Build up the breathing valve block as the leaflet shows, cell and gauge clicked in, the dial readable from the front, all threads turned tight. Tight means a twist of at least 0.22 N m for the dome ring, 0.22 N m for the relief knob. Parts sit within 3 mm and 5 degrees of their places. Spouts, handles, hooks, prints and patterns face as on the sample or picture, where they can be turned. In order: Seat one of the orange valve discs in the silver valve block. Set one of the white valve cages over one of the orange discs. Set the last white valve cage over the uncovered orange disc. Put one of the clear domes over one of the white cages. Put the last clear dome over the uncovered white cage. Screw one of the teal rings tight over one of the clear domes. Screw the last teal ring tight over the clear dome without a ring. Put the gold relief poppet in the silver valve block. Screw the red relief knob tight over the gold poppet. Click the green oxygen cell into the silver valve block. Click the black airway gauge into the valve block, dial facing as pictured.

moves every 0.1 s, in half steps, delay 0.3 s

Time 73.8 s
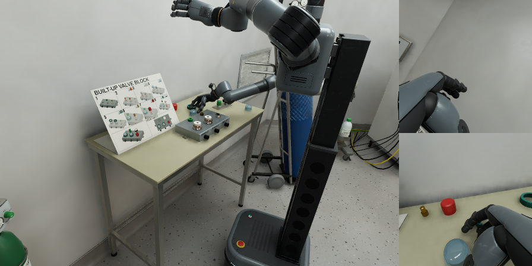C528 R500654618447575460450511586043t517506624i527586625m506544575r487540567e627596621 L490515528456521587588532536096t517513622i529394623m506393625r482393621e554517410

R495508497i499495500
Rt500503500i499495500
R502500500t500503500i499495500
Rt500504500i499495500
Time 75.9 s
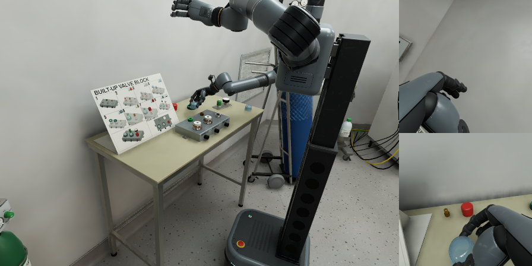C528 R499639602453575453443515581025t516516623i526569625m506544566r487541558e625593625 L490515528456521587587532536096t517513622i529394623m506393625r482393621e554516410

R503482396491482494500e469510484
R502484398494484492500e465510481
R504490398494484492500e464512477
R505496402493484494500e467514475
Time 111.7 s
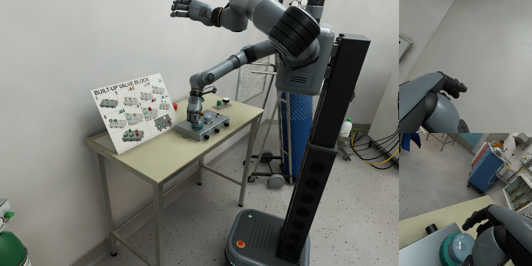C528 R502644547500600500483500401052t517500624i528592625m506544576r487540567e572568621 L490515528456521587587532536096t517513622i529394623m506393625r482393621e555517410

hold
Rt500505500i500496500
Rt500505500i500496500
Ri500496500
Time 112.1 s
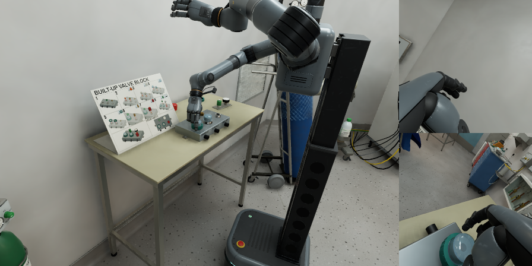C528 R502644547500600500483500401047t517504624i527589625m506544575r487540567e573568621 L489515528456521587588532536096t517513622i529394623m506393625r482393621e554517410

Rt500499500i500496500
R500500500i500496500
Ri500496500
R500500500500504500500i500496500
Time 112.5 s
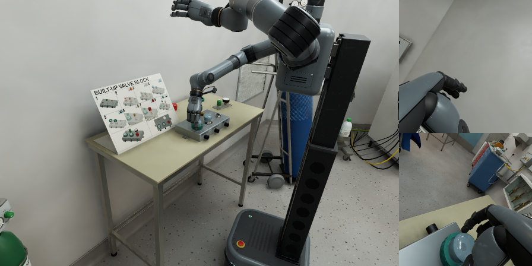C528 R502644547500600500483500402042t517507624i527585625m506544575r487540567e573568621 L490515528456521587588532536096t517513622i529394623m506393625r482393621e554517410

R500500502500524500500i500495500
R501500504500546500500i500495500
R501500502500556500500i500495500
R501500502500558502500t500503500
R501500502500558502500t501514500i499487498m500500498r500500498
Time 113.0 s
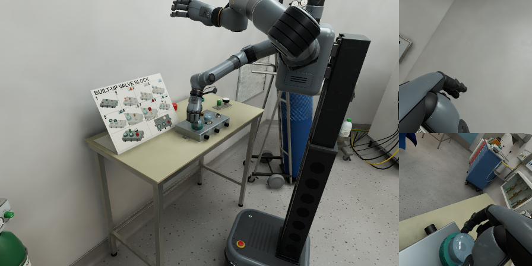C528 R502644547500600500475500403041t517505624i527580625m506544575r487540567e574568622 L489515528456521587588532536096t517513622i529394623m506393625r482393621e554517410

R501502502500558500500t501527497i498475493m500500497r500500497
R501502504500558500500t503534495i497468489m500500497
R501502504500558502500t506533495m500500497r500500497
R501500504501558502500t510535494i497466489m500500497r500500497
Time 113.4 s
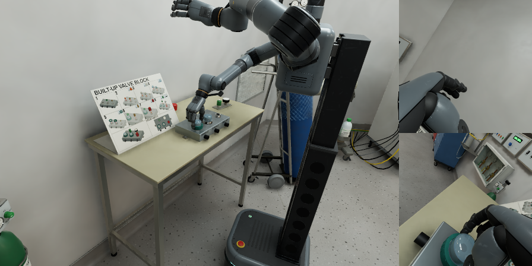C528 R502644547500600500437500422037t516507624i526577625m506544575r487540566e581574625 L490515528456521587588532536096t517513622i529394623m506393625r482393621e555517410

R501500506502556500500m500500497
R501500506500544500500t514535494m500500497r500500497
R500500500500486500500
Rt518534494i497466488m500500497r500501497
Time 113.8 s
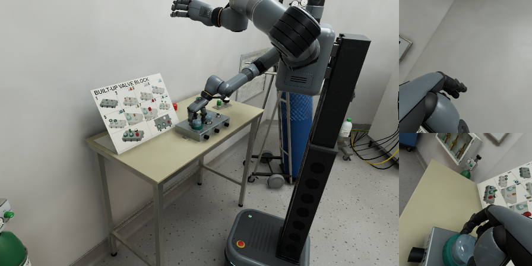C528 R503644547500600500409500459034t508510623i526575625m506544570r487540562e591588619 L490515528456521587588532536096t517513622i529394623m506393625r482393621e555517410

R500500502500492500500
hold
Rm500500497r500501498
Rt509523498i498477494m500500498r500501499
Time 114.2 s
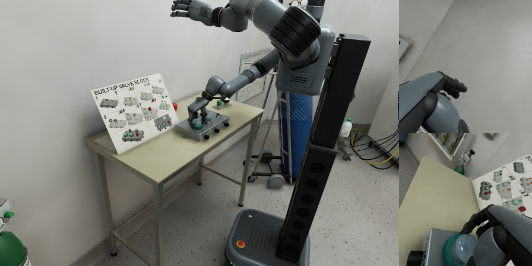C528 R503644548500600500410500457034t512509623i526575625m506544567r487541559e591587620 L490515528456521587588532536096t517513622i529394623m506393625r482393621e554517410

Rt502506500i499494499m500500501r500500501
R502498499t500499500i500501500r500499501
Rt500499500i500501500
Rt501498500i500501500 L500500498
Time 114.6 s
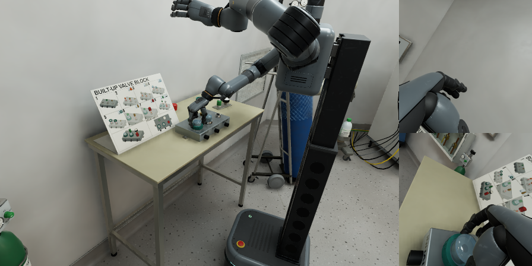C528 R503644548500600500410500457035t512509623i526576625m506544564r487542557e591586621 L490515528456521587588532536096t517513622i529394623m506393625r482393621e554517410

R500500500t501498500i500501500
R500496500t503494500i501508500m500500502r500500502
R500484500t504490500i501515500m500499505r500499505
R499470504t504491500i501514500m500500506r500499506
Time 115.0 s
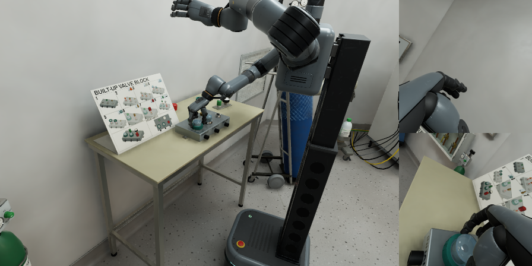C528 R503643547500600500409500458038t511507623i526579625m506544566r487541558e591587620 L490515528456521587588532536096t517513622i529394623m506393625r482393621e555517410

R500452510t503496500m500500506r500500506
R501442523500502500500i500502500r500500504
R502450550502508500500t501502500
R504468575502512500500m500500501e527472542 L501498502
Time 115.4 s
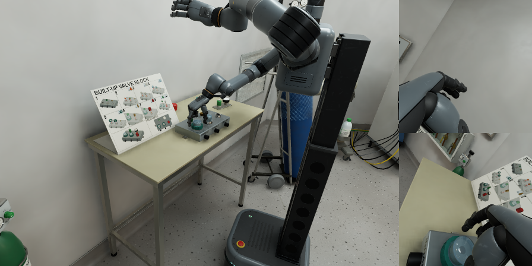C528 R503639548500600500409500459055t515497623i528593625m506544571r487540563e590585622 L489515528456521587588532536096t517513622i529394623m506393625r482393621e555517410

R506486594502518499500r500500501e537474542
R506498604504522499500e542480537
R506508604504524501500e546486530
R504512602504524501500e545488525
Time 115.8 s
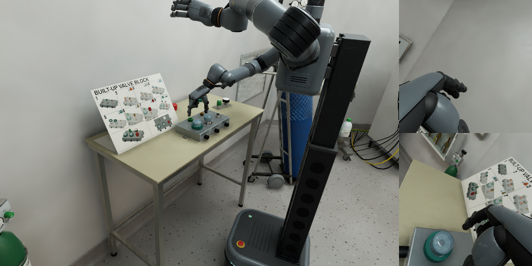C528 R503630558500600501407500463054t517499623i528594625m506544574r487540566e594581628 L490515528456521587588532536096t517513622i529394623m506393625r482393621e555517410

R504514602504524499500e540486522
R506516602504526499500e537486519
R506516604504526501500
R506516604506524501500
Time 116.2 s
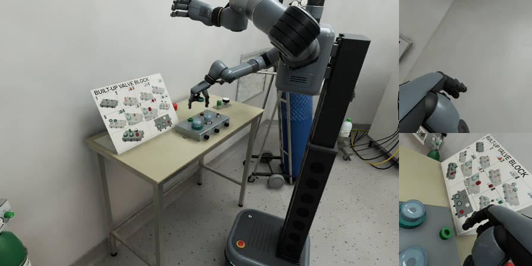C528 R504631581500600503402500480053t517499623i528594625m506544575r487540567e603577635 L490515528456521587588532536096t517513622i529394623m506393625r482393621e554517410

R506516604506524499500
R504514602504524501500
R506516600504524501500
R506516602504526501500
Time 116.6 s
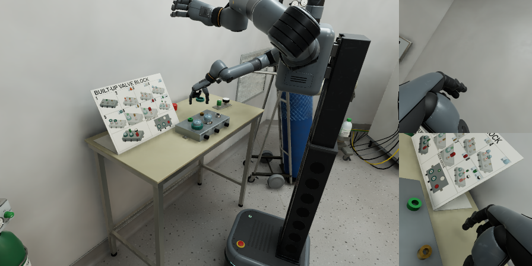C528 R505635604501600506400501499053t517499623i528594625m506544575r487540567e611574639 L490515528456521587588532536096t517513622i529394623m506393625r482393621e554517410

R506516602504526499500e509492506
R504516604506524499500e503490505
R504514604506524501500 L500500500
R504516602504524501500
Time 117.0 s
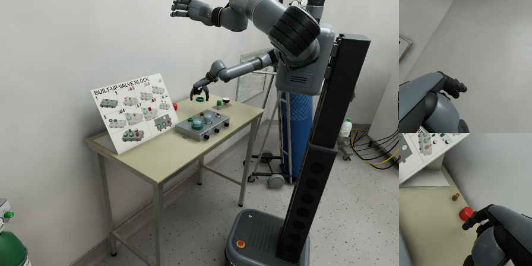C528 R506638626502600508402500518053t517499623i528594625m506544575r487540567e616573641 L490515528456521587588532536096t517513622i529394623m506393625r482393621e554517410

R506518600504524501500
R505518600506524501500
R505522598504522501500
R505526588504516501500
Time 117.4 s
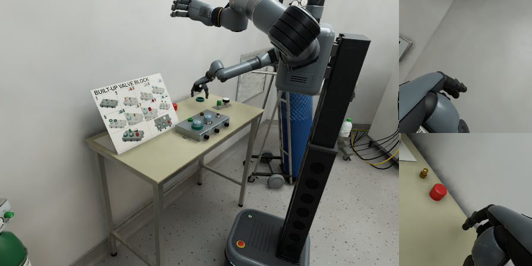C528 R507642652504599511408500538053t517499623i528594625m506544575r487540567e615572641 L490515528456521587587532536096t517513622i529394623m506393625r482393621e554516410

R505530571502510500500
R503530548502504500500
R502526525
R502520509
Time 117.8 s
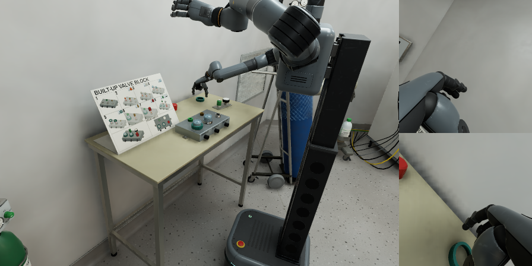C528 R508647671506599512414498551053t517499623i528594625m506544575r487540567e612573640 L490515528456521587588532536096t517513622i529394623m506393625r482393621e554516410

hold
R500502500
hold
hold
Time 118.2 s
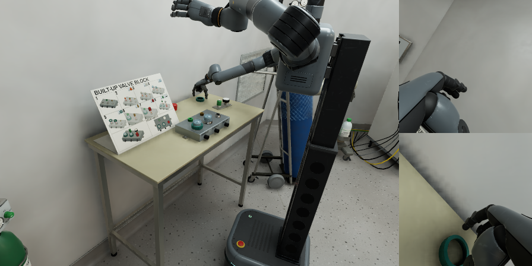C528 R508653678506599513415498552053t517499623i528594625m506544575r487540567e609575638 L490515528456521587588532536096t517513622i529394623m506393625r482393621e554516410

R500510500t500505500i500498499
R500520502t500506500i500497499e490502498
R500524502t500506500i500496500
R500518502t500506500i499494500
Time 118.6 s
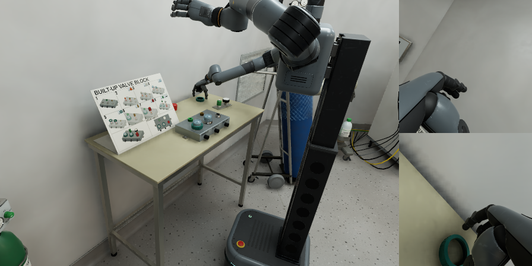C528 R508653678505599513415498552053t517499623i528593625m506544575r487540567e609576638 L490515528456521587588532536096t517513622i529394623m506393625r482393621e554516410

R500510500t500505500i499493500
R502504500t500505500
Rt500504500i499494500
Rt500504500i499494500
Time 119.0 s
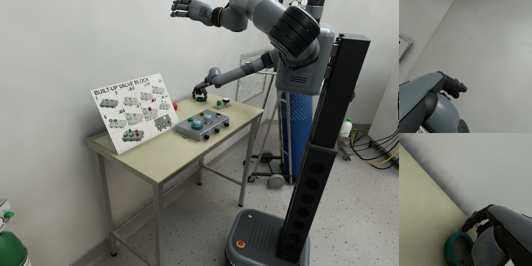C528 R508658678506599513415498552042t517507623i527586625m506544575r487540567e607577637 L490515528456521587588532536096t517513622i529394623m506393625r482393621e554517410

hold
Rt500499500i500499500
Rt501504500i500495500m500500499r500500499
Rt501510500i499490499m500500497r500500497
Rt501513500i499487499 L500500500
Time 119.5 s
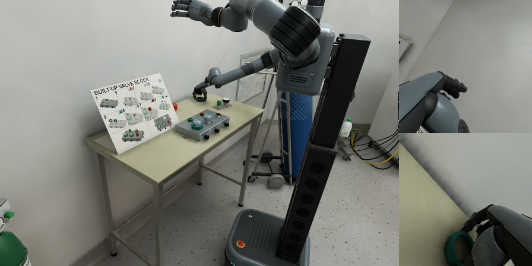C528 R508658678505599513415498552037t516509623i527581625m506544575r487540567e607577637 L490515528456521587588532536096t517513622i529394623m506393625r482393621e554517410

Rm500500497r500500497
R500498500t501514499i499487498m500500497r500500497
R500490500m500500497r500500497
R500476498m500500497r500500497
R502458484m500500497r500500497
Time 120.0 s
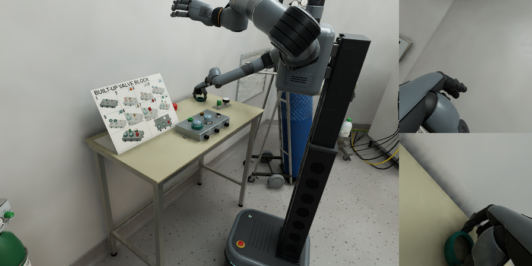C528 R508658678506599513415498552034t516511624i527580625m506544571r487540563e607577637 L490515528456521587587532536096t517513622i529394623m506393625r482393621e554517410

R501448461500498500500
R504450433t503513499m500500497r500501497
R507460413500496500500
R507466403500496500500
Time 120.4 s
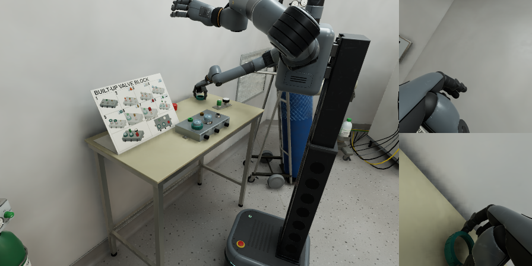C528 R508653677506599513415498552034t515511624i527579625m506544568r487540560e610575638 L489515528456521587588532536096t517513622i529394623m506393625r482393621e554517410

R508474401499496498500m500501498r500501499e518498502
R506480399499494498500e510500500
R506480399500494500500e507508496
R508482399500496500500e504514493
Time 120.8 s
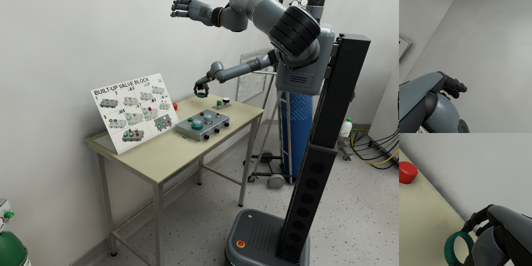C528 R510643657505599514413497550034t516511624i527579625m506544565r487541557e618573641 L490515528456521587588532536096t517513622i529394623m506393625r482393621e554517410

R508482399500496500500e496516491
R507482397498494500500e490516489
R507482397499494498500
R506480399500496498500
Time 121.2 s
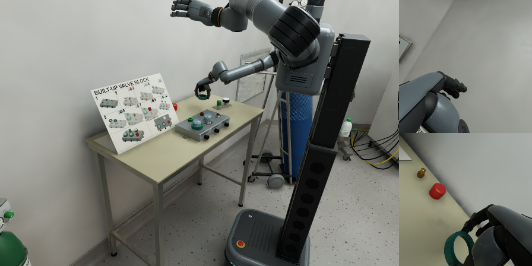C528 R512638635504599514411497546035t516511624i527579625m506545563r487542557e619576639 L490515528456521587588532536096t517513622i529394623m506393625r482393621e554517410

R508482399500496500500
R508482399500496500500
R508482399500494500500e467524475
R506482399500494500500e463522473
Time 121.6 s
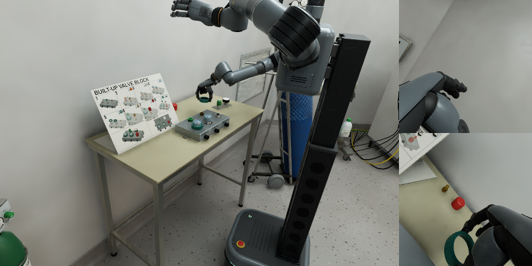C528 R514635615505599514410498543035t516511624i527579625m506545563r487542557e616579637 L490515528456521587587532536096t517513622i529394623m506393625r482393621e554517410

R506486401e461526466
R506488401498496500500e460528461
R508496407e462528460
R506504423500498500500
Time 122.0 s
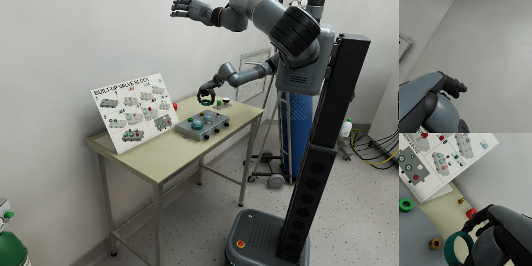C528 R516630590503599515408497540035t516511624i527579625m506545563r487542557e608587629 L490515528456521587587532536096t517513622i529394623m506393625r482393621e554516410

R504514443
R502518466
R502518484
R501512494
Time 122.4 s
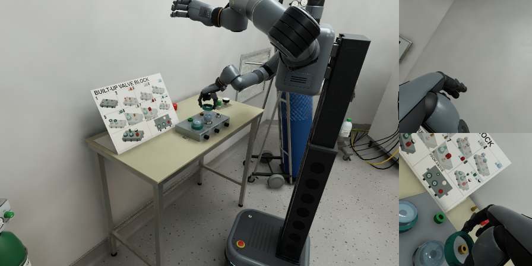C528 R517630571503599514407497538035t516511624i527579625m506545563r487542557e601592620 L490515528456521587588532536096t517513622i529394623m506393625r482393621e554517410

hold
hold
hold
R502506500499498498500
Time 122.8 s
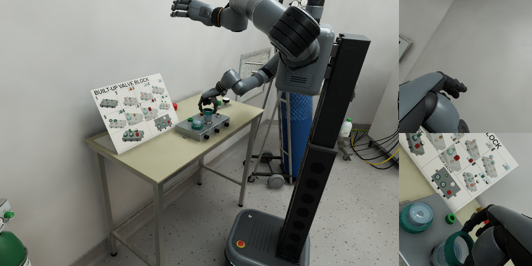C528 R518633567503599514407497538035t516511624i527579625m506545563r487542557e601593619 L490515528456521587588532536096t517513622i529394623m506393625r482393621e554517410

R504514499
R502520500
R500524500
R500528500
R502526500
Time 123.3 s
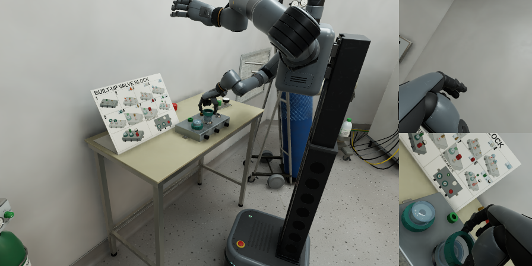C528 R518634567504599514407499537035t516511624i527579625m506545563r487542557e601593619 L490515528456521587588532536096t517513622i529394623m506393625r482393621e554517410

R500524500
R500520500
R500516500e500498502
R500510500500502500500
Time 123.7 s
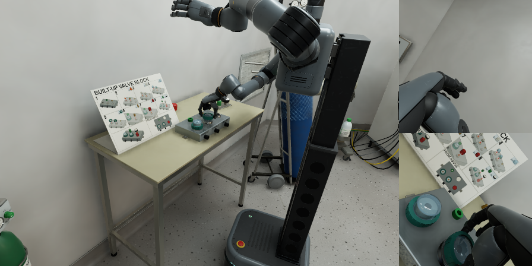C528 R518640567504599514407499537035t516511624i527579625m506545563r487542557e603595618 L490515528456521587588532536096t517513622i529394623m506393625r482393621e554517410

R502504500500514500500
R502502500500526500500
R502502500500534500500
R502502500500534500500
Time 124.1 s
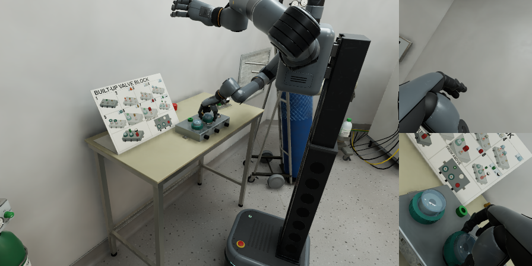C528 R518643567504599514408499539035t516511624i526579625m506545563r487542557e602595617 L490515528456521587587532536096t517513622i529394623m506393625r482393621e554517410

R502502500500522500500
hold
hold
Rt502510499i499490499r500501500
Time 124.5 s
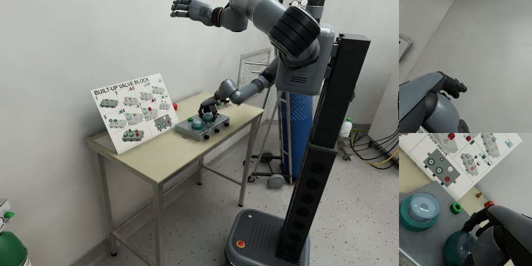C528 R518643567507599512419499559035t516511624i527580625m506545563r487542557e601599610 L490515528456521587588532536096t517513622i529394623m506393625r482393621e554517410

R502500500t501503500i500496500r500501500
R502500500500500498500t500499500i500501500r500499500
R506498499499500496500t500499500i500501500r500499500
R511494497494500492500t500498500i500501500
R518490494490500489500t500497500i500501500
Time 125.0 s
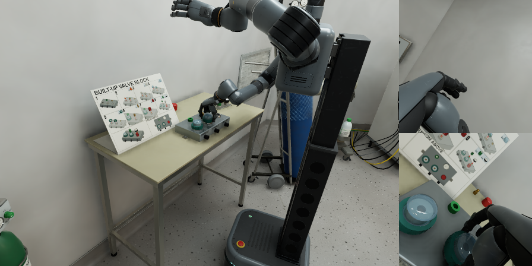C528 R518643567507599512420499560035t516511624i527581625m506545563r486543557e601599610 L490515528456521587588532536096t517513622i529394623m506393625r482393621e554517410

R520490495492500490500t500494500i500502500m500500502r500500502e503498505
R522490495492498490500t500491500i500504500m500499505r500499505
R532492506m500498507r500499505
R544494515499500498500i500497501m500499508r500499506
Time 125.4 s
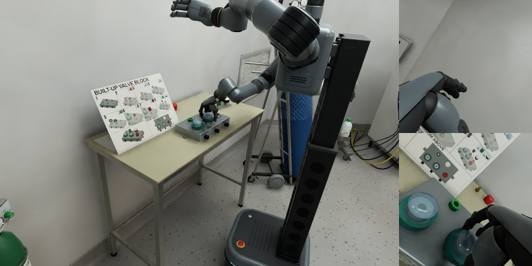C528 R521642566513599507420506560043t516509624i528591624m506545563r487542557e601599610 L489515528456521587588532536096t517513622i529394623m506393625r482393621e554517410

R552496506i499492502m500500506r500499505
R552496488i499489503m500501504r500500504
R541498467i499486503
R525498448i499486502m500500501r500500501 L500500492
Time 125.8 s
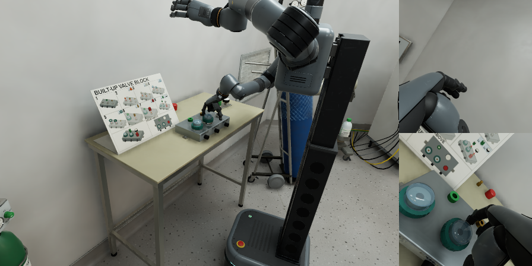C528 R528641569517598505421511560055t516501624i529601623m506543572r487540563e608599613 L489515528456521587588532536096t517513622i529394623m506393625r482393621e554517410

R503498437i499490501r500500501
R482500440i500498500e466508469
R464500454i500502500e458502471
R455500473t501500500i501505499e459500474
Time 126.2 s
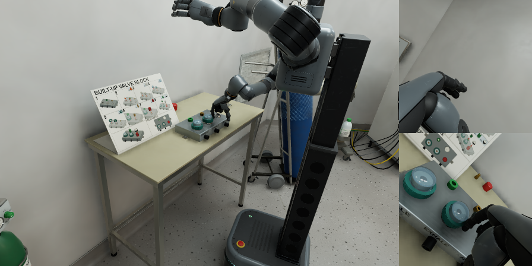C528 R536641563517598505421511561048t516500624i527586626m506544574r487540566e609601610 L490515529456521587587532536096t517513622i529394623m506393625r482393621e555517410

R454500495i501508499e467496484 L502500509
R456500512i501509499e474492496
R464500530i501511499e485492511
R475500545i501511499e499492522
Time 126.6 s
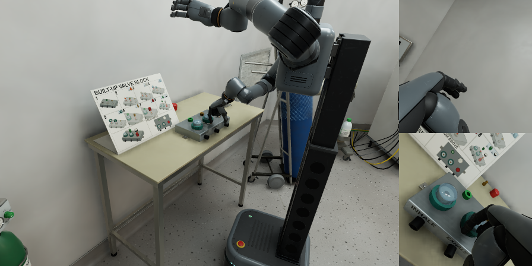C528 R528641554518598505420511560047t517500624i527584626m506544575r487540567e600601604 L489515527456521587587532536096t517513622i529394623m506393625r482393621e555517410

R496500559i501510498e517492531
R518500560e531492534
R538500548i500498500e541496533
R546498530i500494501e543498527 L506498499
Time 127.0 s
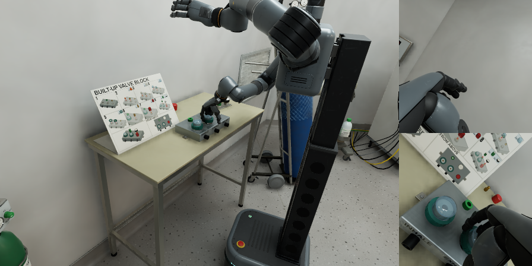C528 R521641559517598505420511559053t517500624i528596624m506544575r487540567e599600607 L489515527456521587587532536096t517513622i529394623m506393625r482393621e555517410

R550500506i499492502e539502518
R549500485i499490502e532506506
R540500464i499487503e516510492 L499500494
R525498446i499485503
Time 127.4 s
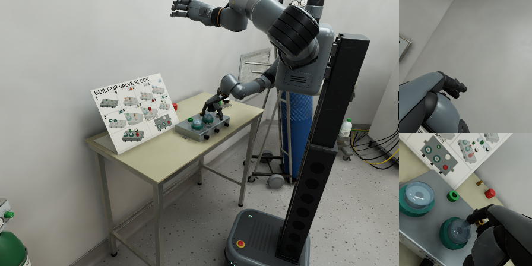C528 R527641569517598505421511560056t517501624i529602623m506544575r487540567e606599613 L490515529456521587588532536096t517513622i529394623m506393625r482393621e554517411

R504498433i499487502
R480500431i500495500 L495502488
R462502452i500501500
R455502473i501504500 L494502501
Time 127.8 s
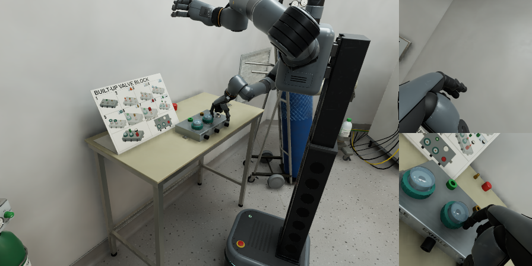C528 R536641563517598505422511562048t517501624i527587626m506544575r487540567e609602609 L491515529456521587588533536096t517513622i529394623m506393625r482393621e554517410

R455500497i501506500 L502498511
R459500517i501506499
R467498533i501507499e486488515
R477500546501502502500i501508499e497486528 L500500500
